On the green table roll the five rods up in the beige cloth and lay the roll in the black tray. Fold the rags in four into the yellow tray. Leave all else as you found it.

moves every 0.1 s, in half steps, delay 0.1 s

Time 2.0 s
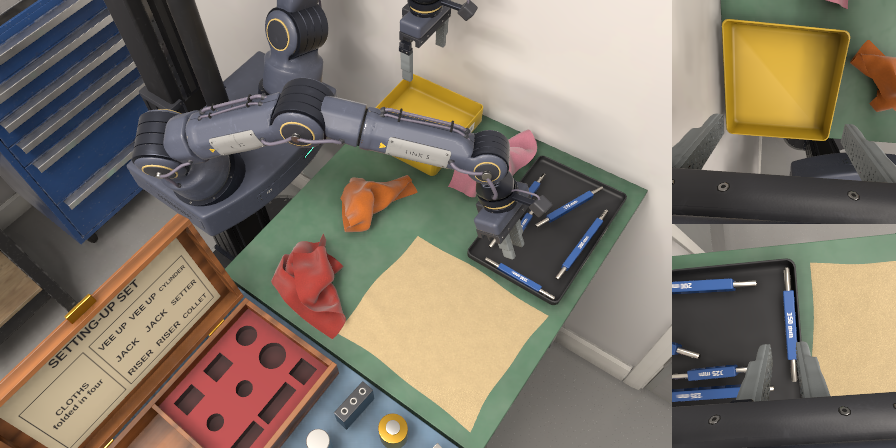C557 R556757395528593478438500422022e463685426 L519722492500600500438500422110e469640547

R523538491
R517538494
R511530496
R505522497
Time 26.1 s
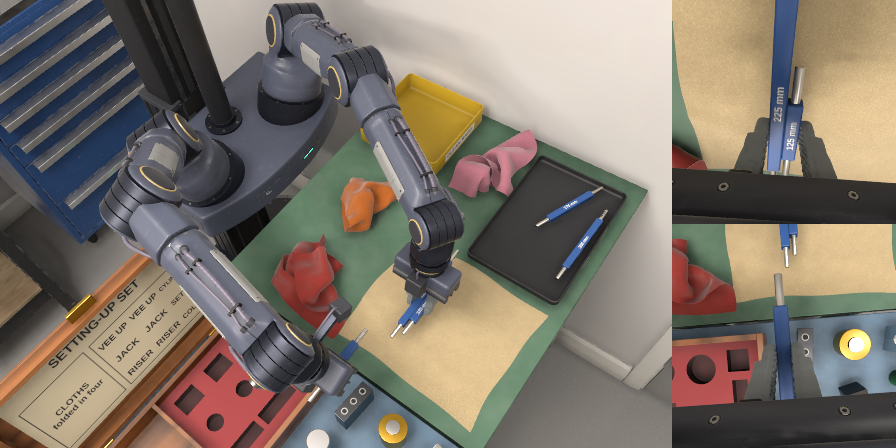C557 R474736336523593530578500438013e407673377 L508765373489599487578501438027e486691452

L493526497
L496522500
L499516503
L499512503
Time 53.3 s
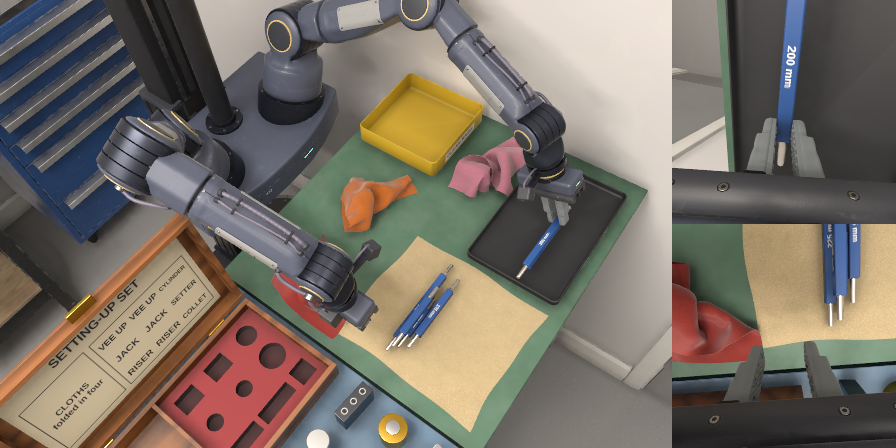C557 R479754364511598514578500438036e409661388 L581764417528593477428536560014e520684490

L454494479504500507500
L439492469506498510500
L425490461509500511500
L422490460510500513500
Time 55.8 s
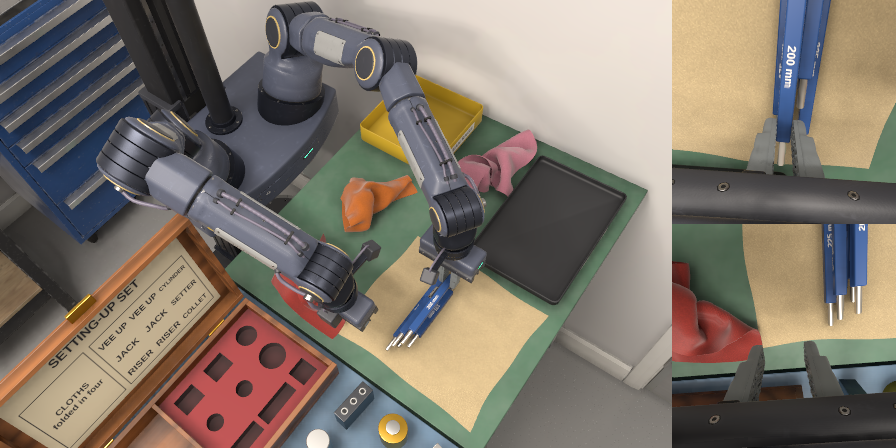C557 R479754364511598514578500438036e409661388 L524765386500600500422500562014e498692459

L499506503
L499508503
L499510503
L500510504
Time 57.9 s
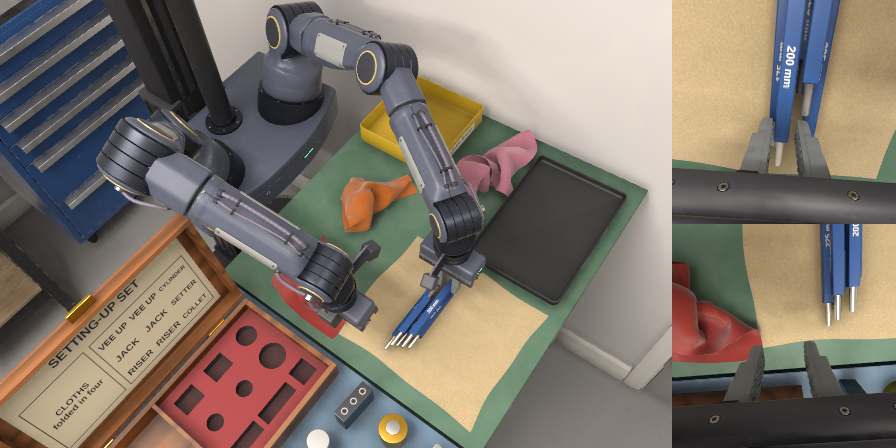C557 R479754364511598514578500438036e409661388 L524770386500600500422500562021e499694459

L498492504
L498486504
L500476504
L500470504
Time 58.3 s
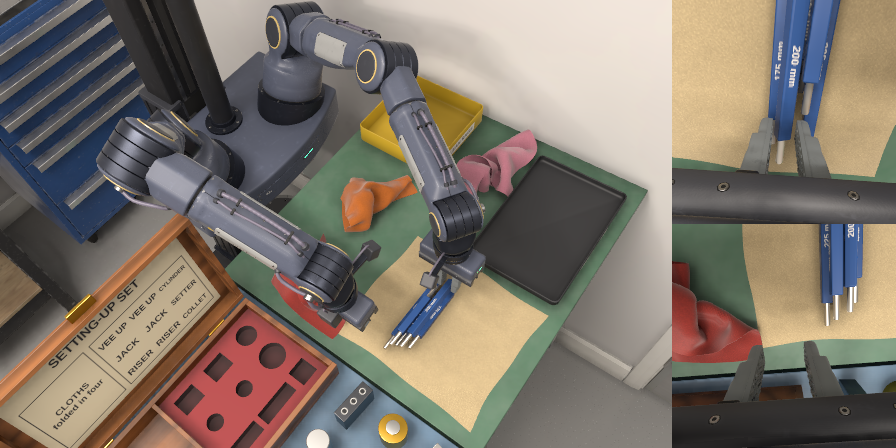C557 R479754364511598514578500438036e409661388 L524769386500600500422500562021e499693459

L500464504
R499500503500502500500 L499464505500498500500
R500500504499508503500 L496470509500492500500
R500502507499516503500 L493478511500484500500e506488510
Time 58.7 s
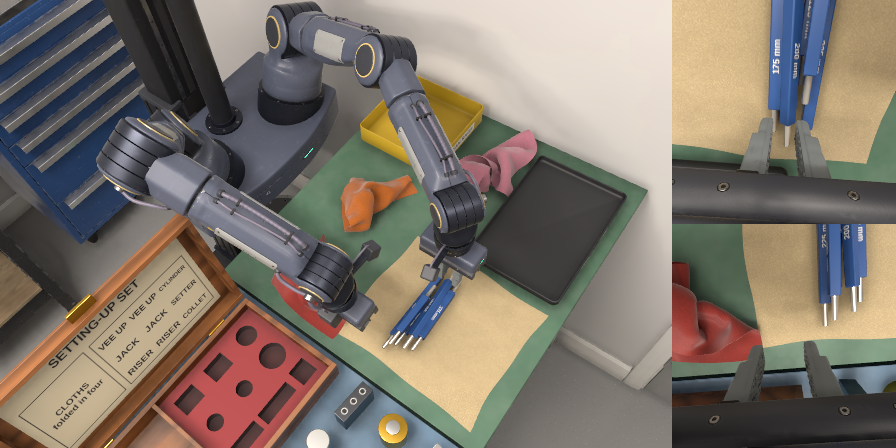C557 R479754364511598514578500437036e409661388 L524762387500600500421500562021e498690460

R500502512499524503500 L490488515500476500500
R500504512499530503500 L490498518500470500504
R503504512499532503500 L488502519500468500500
R501506513499532505500 L488502519500466500500
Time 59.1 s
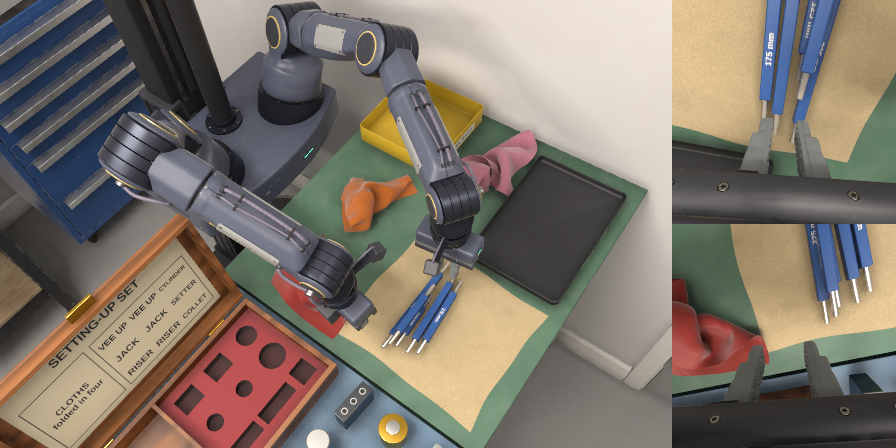C557 R479755365511599512567501426036e410660389 L522760389500600500413500549021e499686463

R501506513499534505500 L488502519500466500500
R501506513500534504500 L486502520500466500500
R501506513499534503500 L486502520500466500500
R503504512499534503500 L486502520500466500504
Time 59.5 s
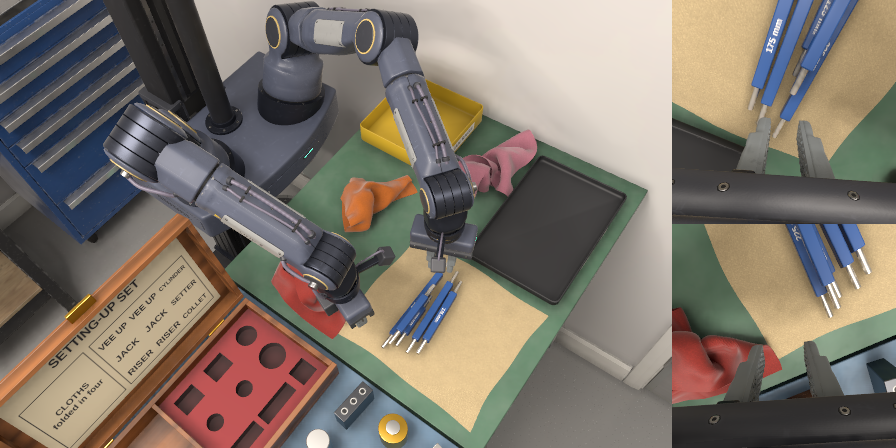C557 R479757368510599509548503412036e412658392 L520761392500600500404500527025e499681466

R501504513498534504500 L488502519500466500500
R501506513499534505500 L485502518500468500500
R501506513500532504500 L485500518500468500500
R501506513500532504500 L488500519500466500500
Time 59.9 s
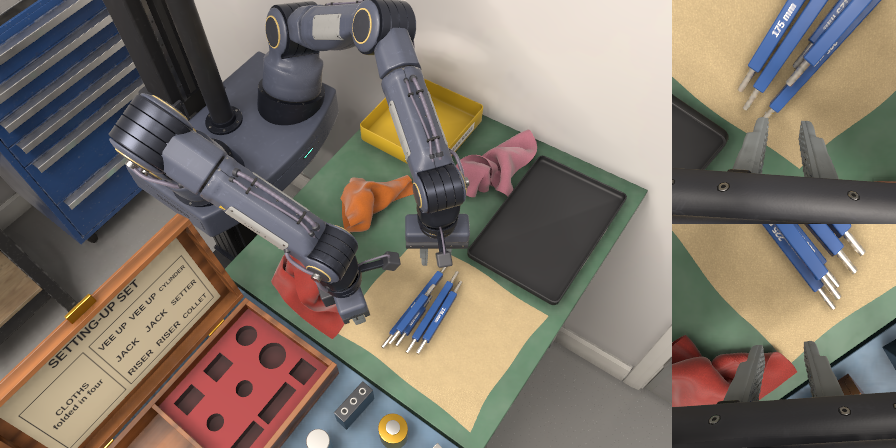C557 R480758370509599506525503403036e414657395 L517761396500600500400500503029e498677468

R501506513499534503500 L488502519500466500500
R501506513498534504500 L487502517500466500505
R501506513499534505500 L485502518500466500500
R503504512499534505500 L485502518500466500500
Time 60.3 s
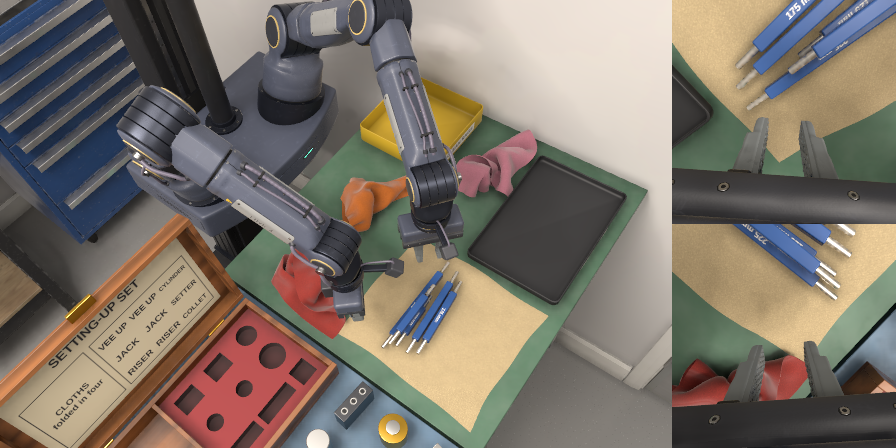C557 R480760372508600504502504400036e417656397 L515762399500600500402500479029e497673470

R503506512500534504500 L486502520500466500500
R500506512499532503500 L488502519500468500500
R501506513499532503500 L488502519500466500500
R501504513499534503500 L485502518500466500500
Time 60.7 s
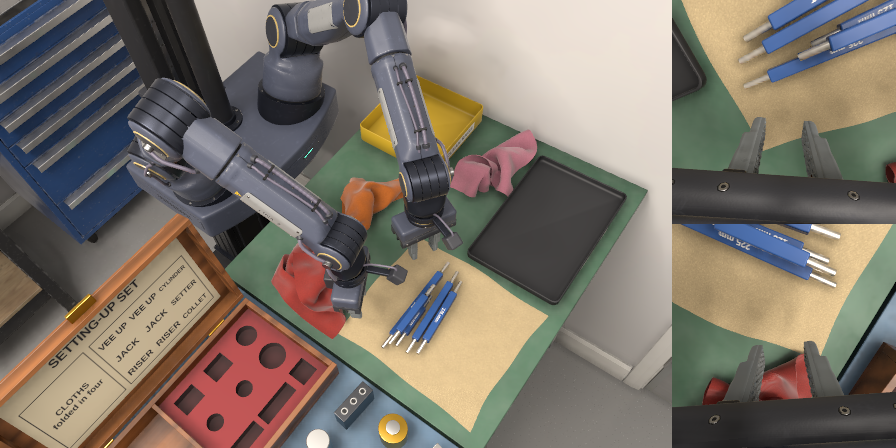C557 R481761374505600502478503403036e421655400 L512763402500600500410500456034e495670471

R501506513500534504500 L487502517500466500500
R500506512499532505500 L487502517500468500500
R501508513499532505500 L488504519500468500500
R501508513499532503504 L488504519500470500507
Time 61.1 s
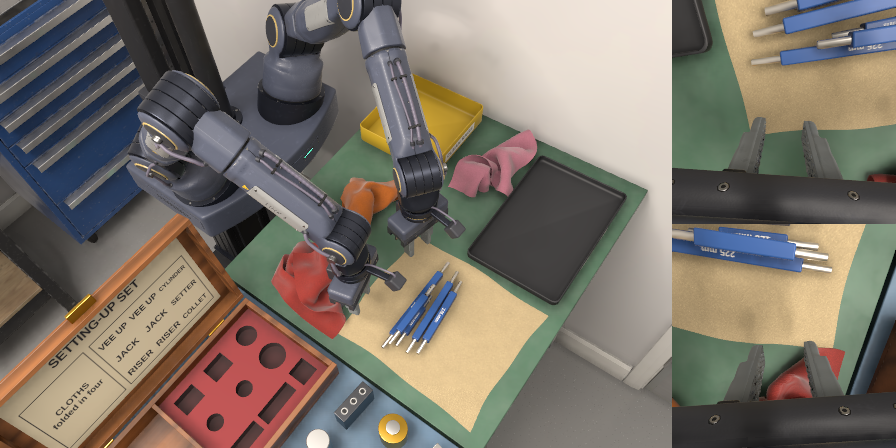C557 R481763376503600501455502411036e424655403 L510763406500600500423500436034e493667472

R499512510499526503500 L488508514498474501500
R500518507499518503500 L488516512500480500500
R499524505501510502500 L490524511
R499528505500506500500 L492528510500496500500
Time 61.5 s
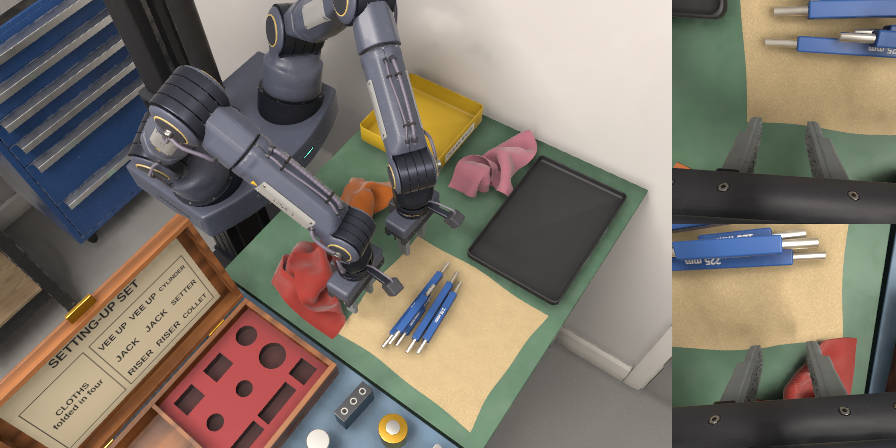C557 R481766378500600500440500420040e427656405 L508766409500600500436500423041e491665473

R498522504 L495522508
R498516504 L498516504
hold
L499502503
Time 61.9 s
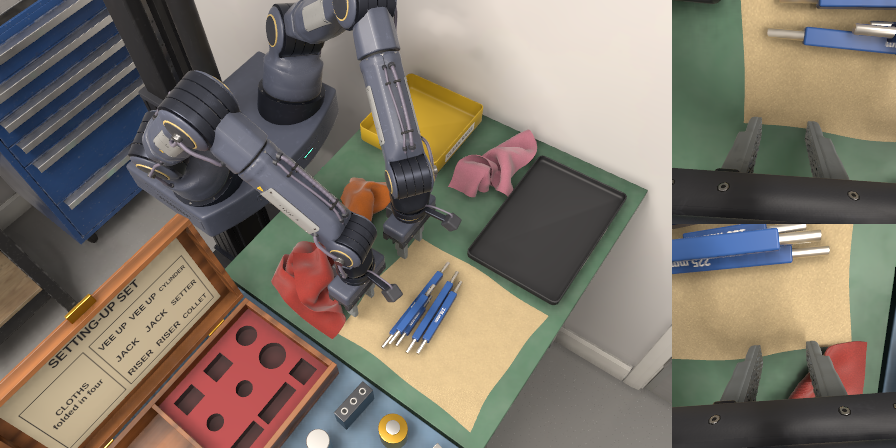C557 R481771379500600500437500422040e430658404 L506770410500600500438500422041e491666472

hold
hold
R498506501
R498512501 L498498501
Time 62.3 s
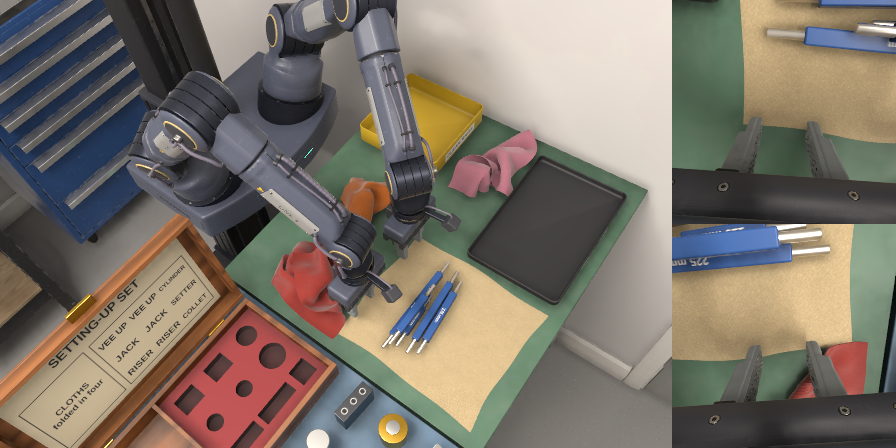C557 R481771379500600500437500422040e430658404 L507771410500600500438500422041e491666472

R499516503
R499514503
R499512503
R498508501
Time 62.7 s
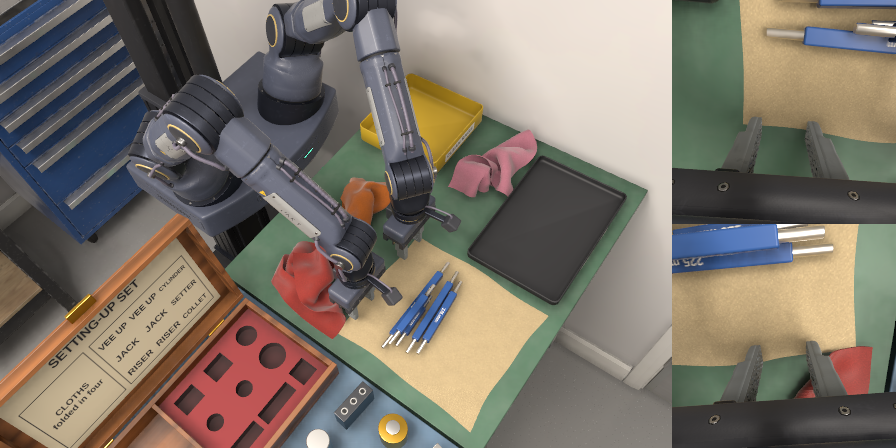C557 R481774379500600500437500422040e431659404 L506771410500600500438500422041e491666472

R501504502
R499502503
R499502503
hold
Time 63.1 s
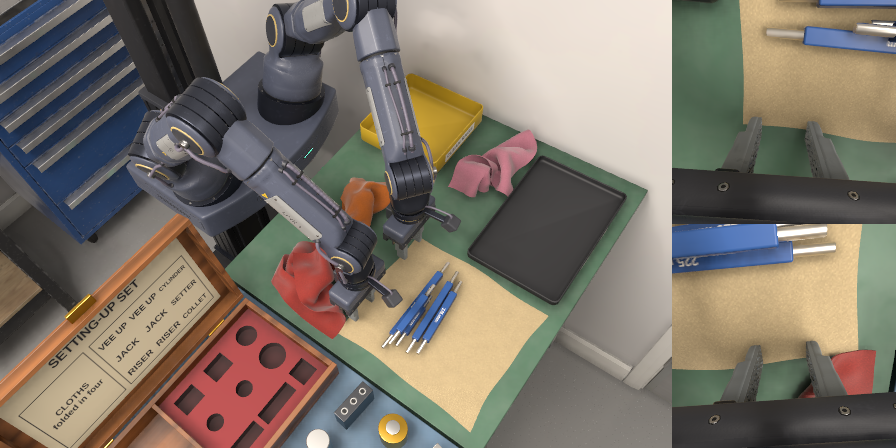C557 R481775379500600500437500422040e432660403 L506771410500600500438500422041e491666472

hold
R498500501500500500495
hold
hold
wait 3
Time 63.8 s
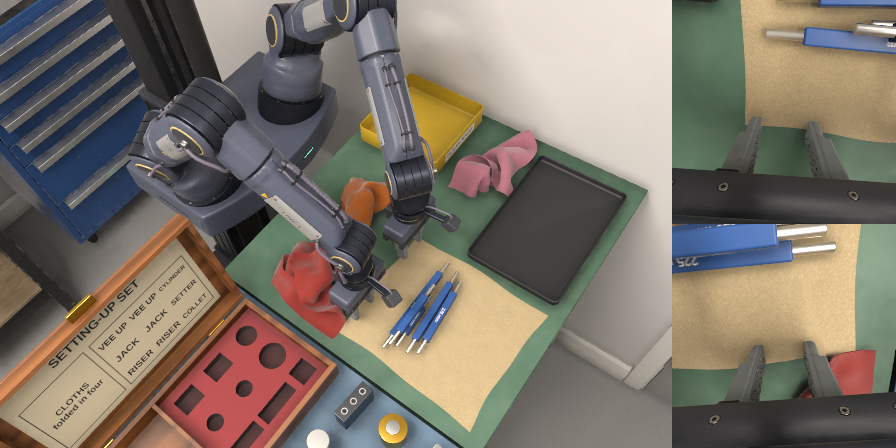C557 R481775379500600500437500422035e432660403 L506771410500600500438500422041e491666472

R499500503500500500496
hold
hold
hold
R498500501500500500496
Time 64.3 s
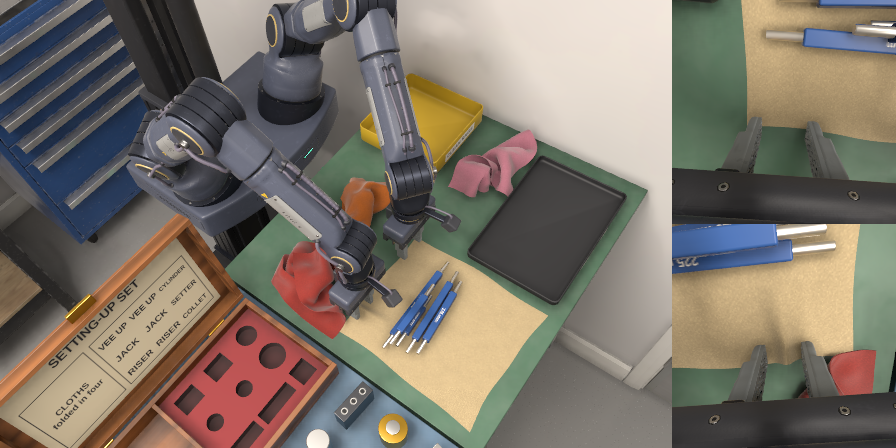C557 R481775379500600500437500422031e432660403 L506771410500600500438500422041e491666472

hold
hold
hold
R499500503500500500496
hold
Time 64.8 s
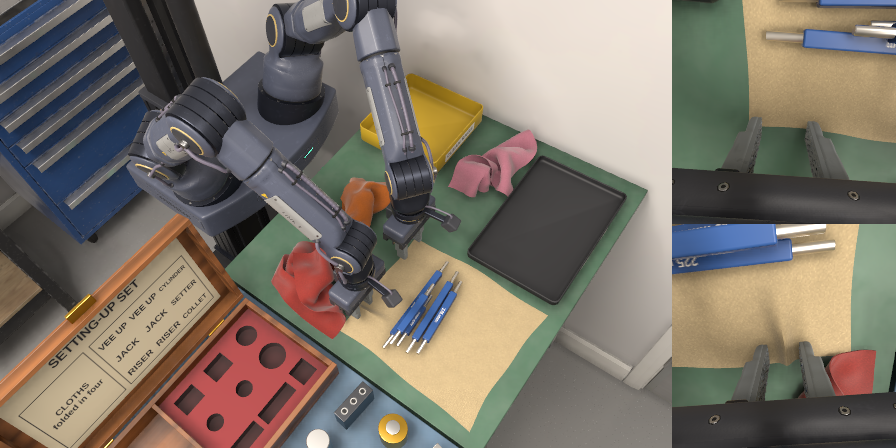C557 R481775379500600500437500422024e432660403 L506771410500600500438500422041e491666472

hold
hold
R498500501500498500495
hold
R498500501500500500500
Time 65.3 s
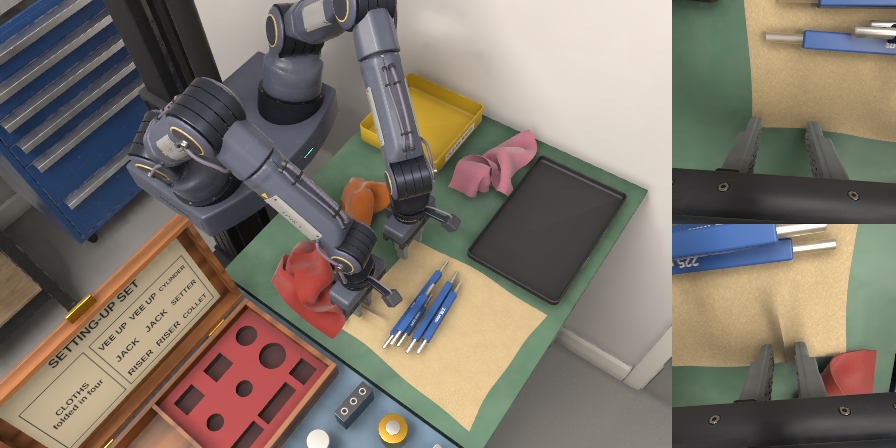C557 R481775379500600500438500422019e432660403 L506771410500600500438500422041e491666472

hold
R498500501500500500496
hold
hold
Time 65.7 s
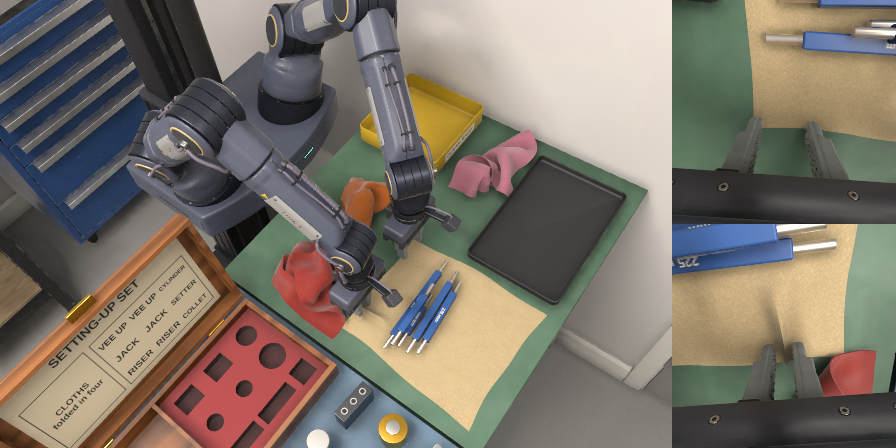C557 R481775379500600500438500422015e432660403 L506771410500600500438500422041e491666472

hold
R498500501500500500496
hold
hold
hold
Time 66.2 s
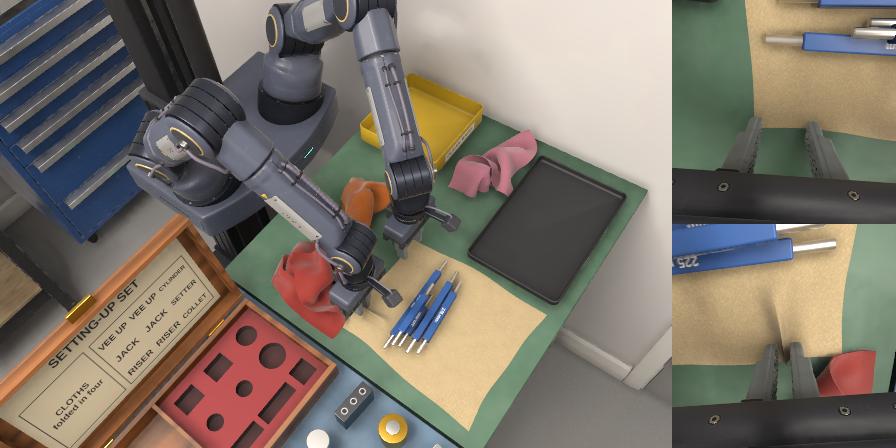C557 R481775379500600500438500422011e432660403 L506771410500600500438500422041e491666472

R498500501500500500497
hold
hold
hold
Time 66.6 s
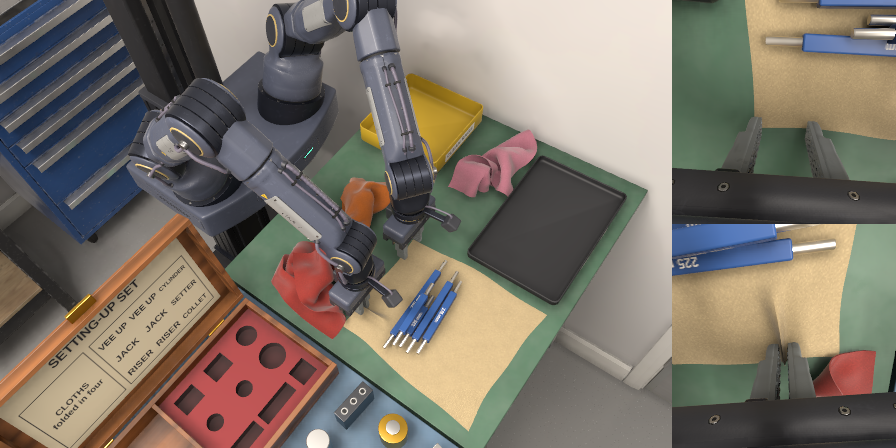C557 R481775379500600500438500421007e432660403 L506771410500600500438500422041e491666472

R499500503500500500497
hold
R498500501498500501505
hold
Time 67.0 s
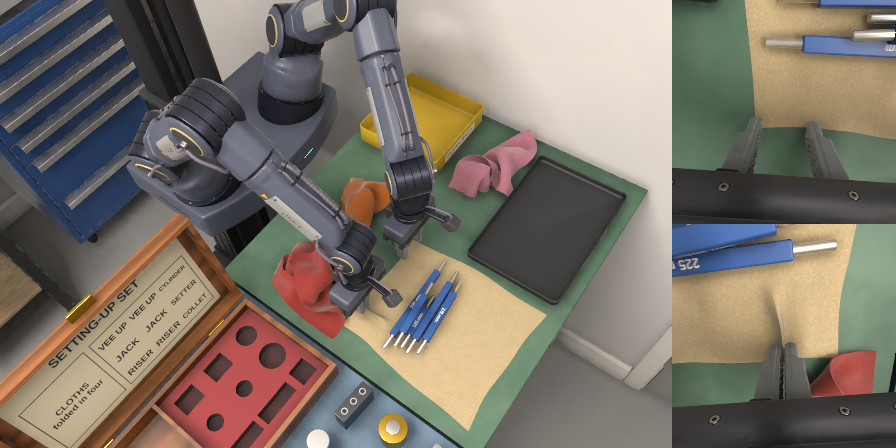C557 R481775379500600500438500421002e432660403 L506771410500600500438500422041e491666472

R498500501500500500495
hold
hold
hold
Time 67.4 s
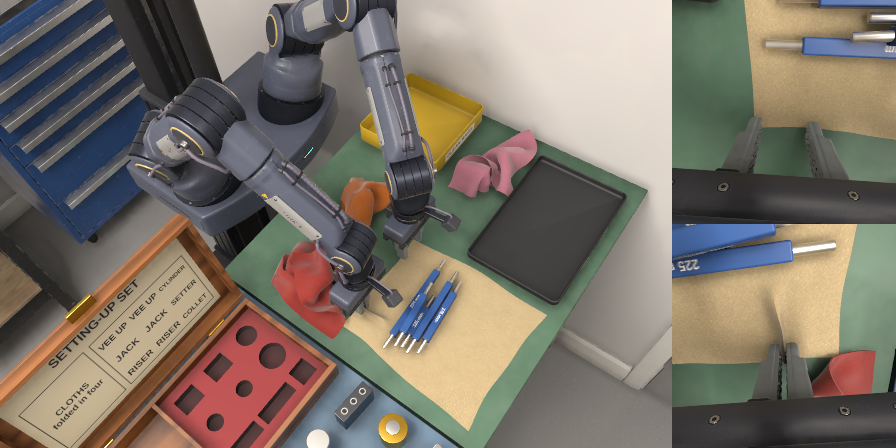C557 R481775379500600500438500421004e432660403 L506771410500600500438500422041e491666472

hold
hold
hold
hold
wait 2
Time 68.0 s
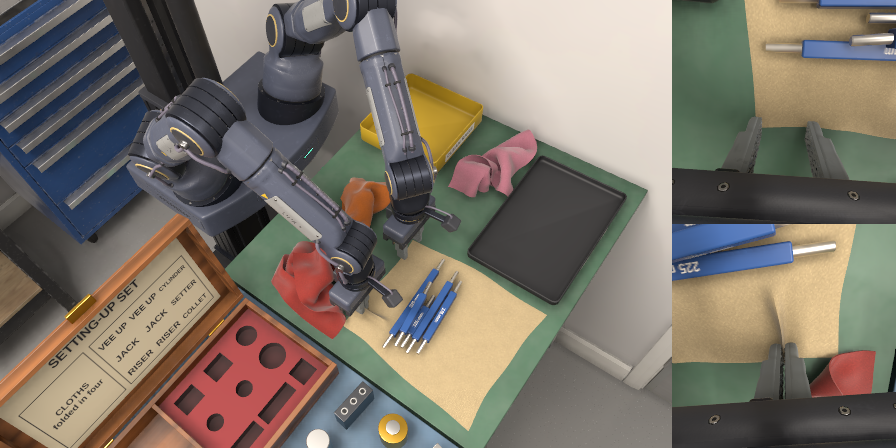C557 R481775379500600500438500421002e432660403 L506771410500600500438500422041e491666472

hold
L498504501500500500496
L499508498
L499512498
L499512498
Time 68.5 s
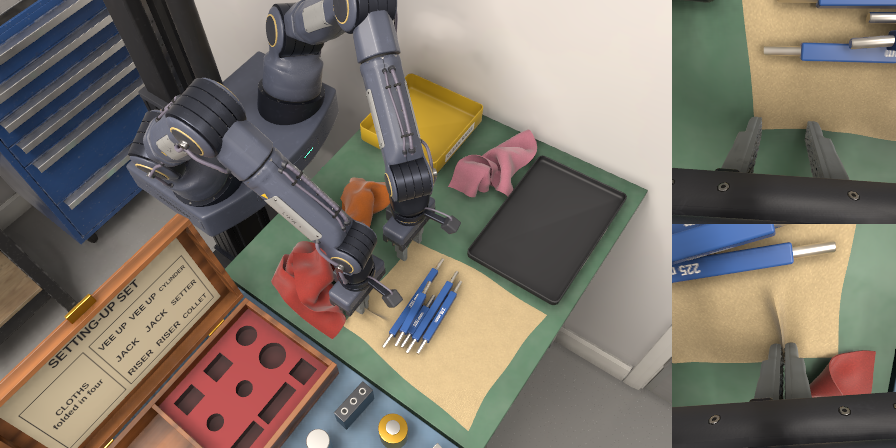C557 R481775379500600500438500421002e432660403 L506772409500600500438500422037e491667471

L499510498499500498494
L500508500
L500506500
L499506503
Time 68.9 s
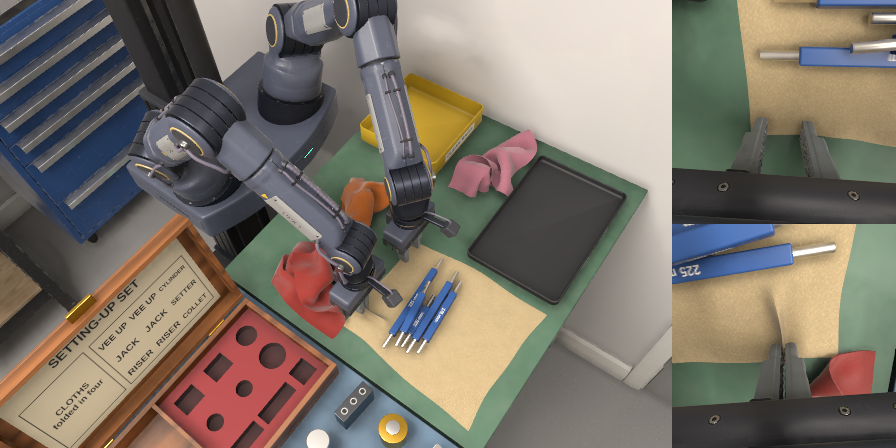C557 R481775379500600500438500421002e432660403 L506774409500600500438500422031e491668470

L498504501
L499504503
hold
hold
L497500499500500500493
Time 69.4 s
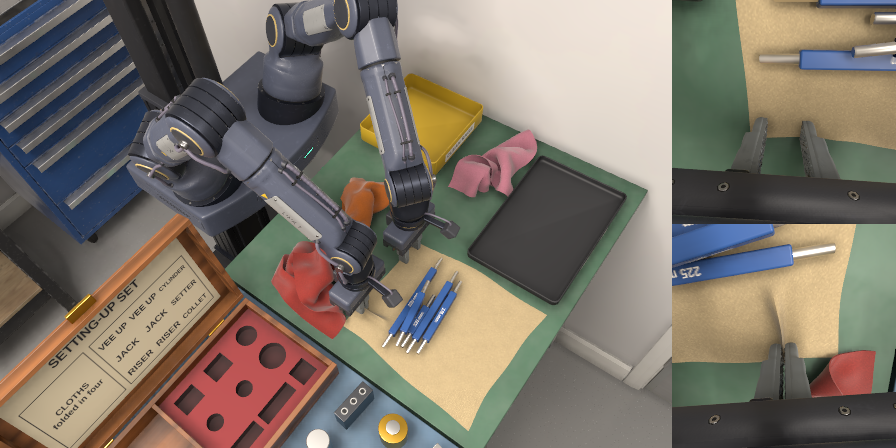C557 R481775379500600500438500421002e432660403 L506775409500600500438500422030e491669469

L496500498500500500490
L495500496
L493500497500500500490
L495500499500500500493
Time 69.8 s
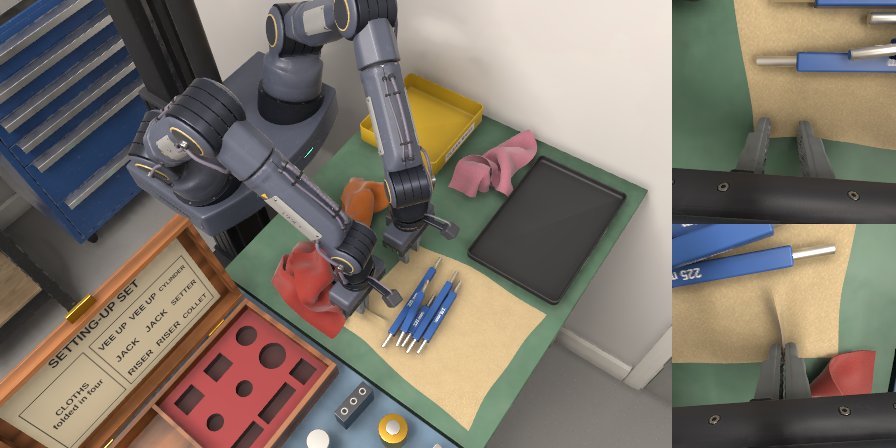C557 R481775379500600500438500421002e432660403 L506775408500600500438500422021e491669469

L496500498500500500490
L496500498
L495500496500500500496
L493500497
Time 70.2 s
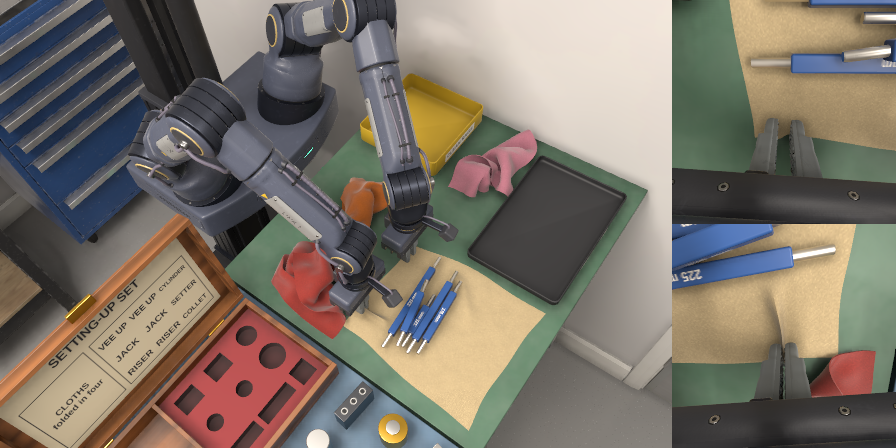C557 R481775379500600500438500421002e432660403 L505775407500600500438500422005e490669468

L495500496500500500495
R499500503 L495500496
L496500498
hold
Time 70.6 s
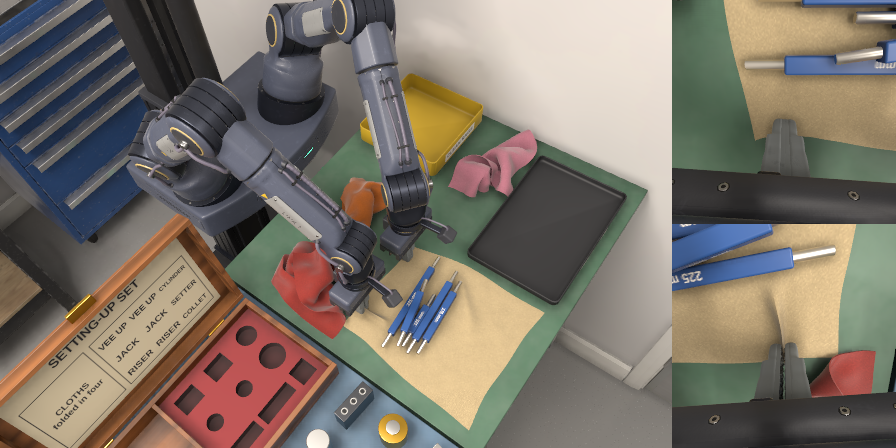C557 R481775379500600500438500421002e432660403 L505775406500600500438500422000e490670468

hold
L498500501
hold
hold
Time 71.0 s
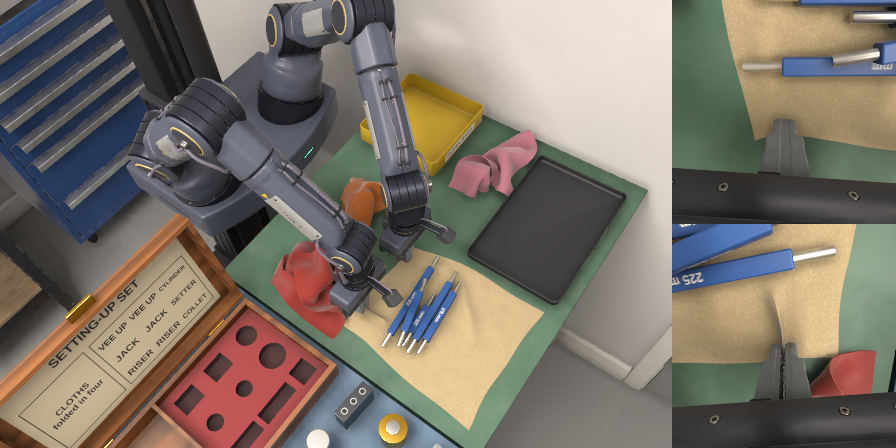C557 R481775379500600500438500421002e432660403 L504775406500600500438500422000e490670468

L498494501
L498490501500500500511
L499486503
L500484504500500500530
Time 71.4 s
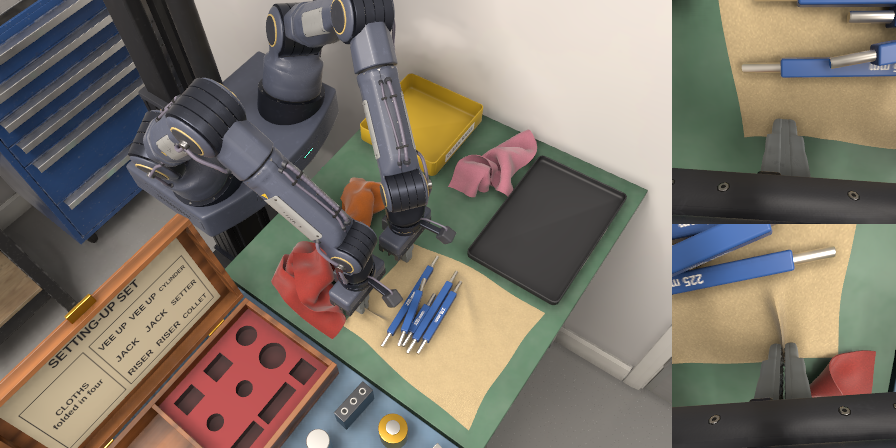C557 R481775379500600500438500421002e432660403 L504775406500600500438501422000e490669468

L503484505
L503486505498500501524
L503490505
L500492504
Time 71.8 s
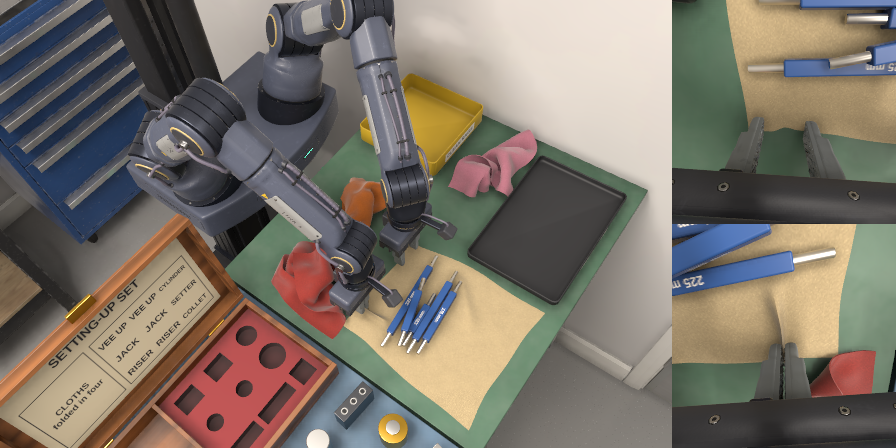C557 R481775379500600500438500421002e432660403 L505772407500600500438500422044e490668470

L499494503
L499496503
hold
hold
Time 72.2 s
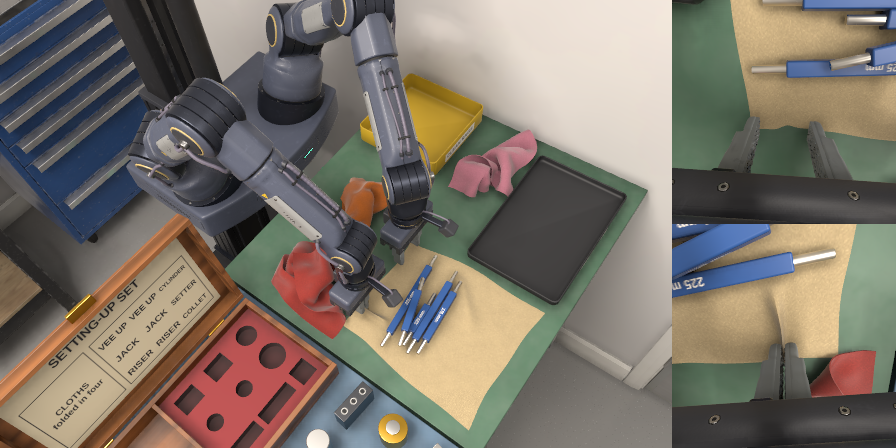C557 R481775379500600500438500421002e432660403 L505771407500600500438500422044e490667470

L501500495
L505500485
L510500473
L511502468500500500506
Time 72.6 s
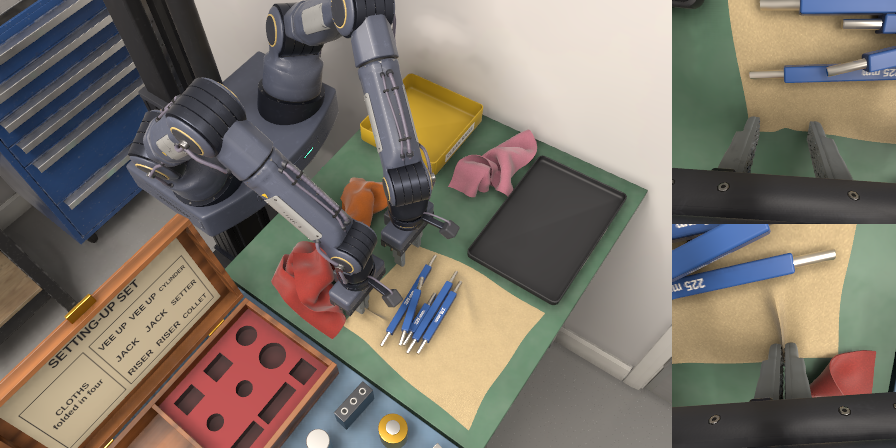C557 R481775379500600500438500421002e432660403 L506771405500600500438500422044e490669468

L514500468
L515500475
L517498482
L517500485
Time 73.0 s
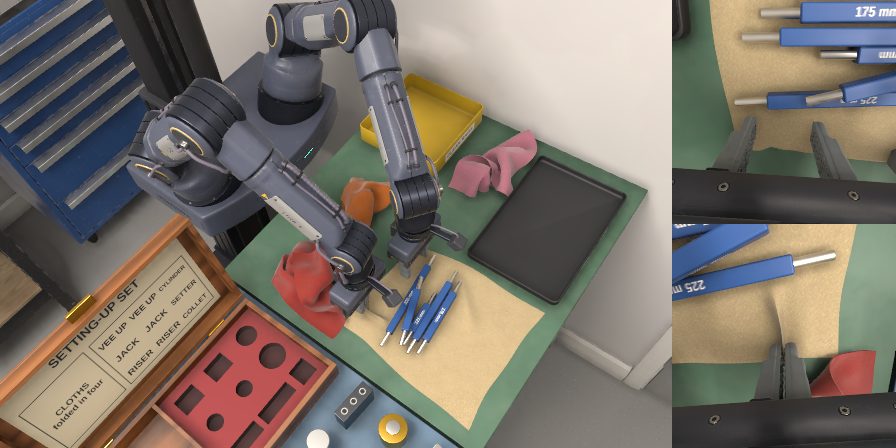C557 R481775379500600500438500421002e432660403 L508771399500600500438500422050e491673465

L518500487
L518500487
L521498488
L516498488
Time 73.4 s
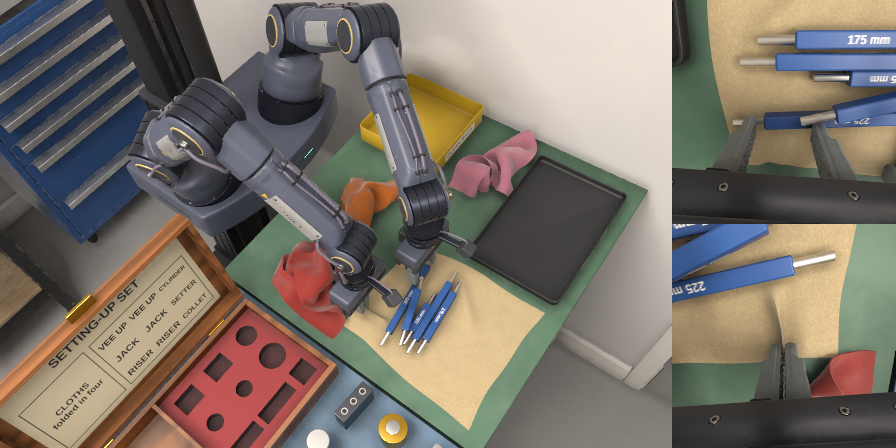C557 R481775379500600500438500421002e432660403 L512771396500600500438500422050e492677463

L513498490
L510498494
hold
hold
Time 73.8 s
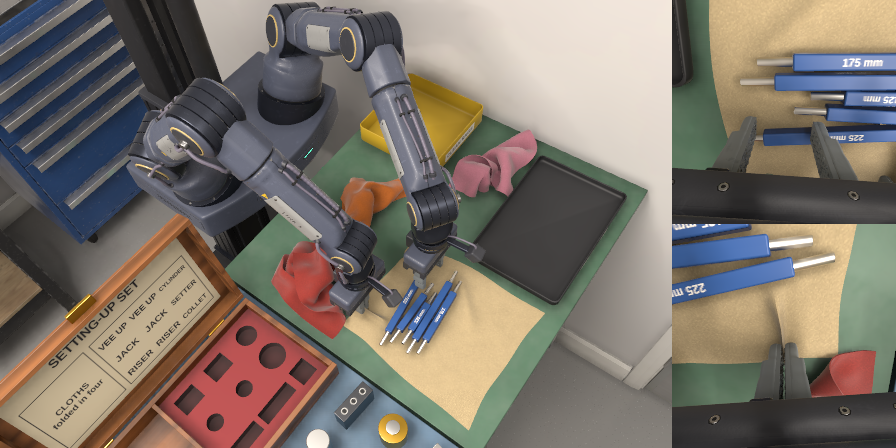C557 R481775379500600500438500421002e432660403 L515771394500600500438500422050e493680462

L498498501
hold
hold
L492498507500492500500
L485496514500484500500
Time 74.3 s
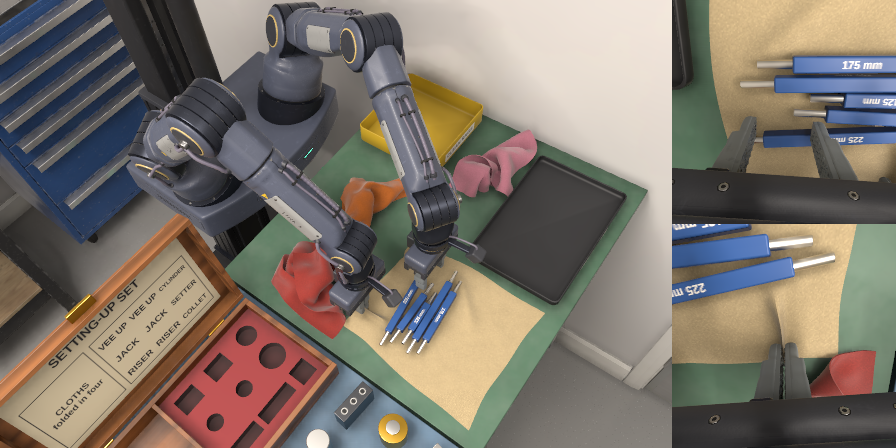C557 R481775379500600500438500421002e432660403 L515771394500600500439500421050e493680462

L476494519500476500500
L471496522500474500500
L471498522500478500500
L476500522500486500500
